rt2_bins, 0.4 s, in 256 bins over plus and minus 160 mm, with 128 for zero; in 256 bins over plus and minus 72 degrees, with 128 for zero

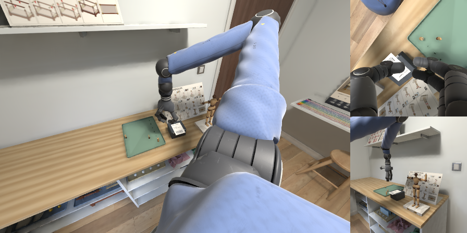R 473 -535 186, 1 1 -100, 99 14 1, 15, tips 0 -19 158, 15 18 160, -15 19 160. Base. Head -56 40. Camera 100 -80 726, 43 -63 -65, -83 -56 0

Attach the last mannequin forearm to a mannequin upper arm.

0 144 152 104 127 129 130 230 128 128 128 128 128 128 128 128 128 128 128 128 128 128
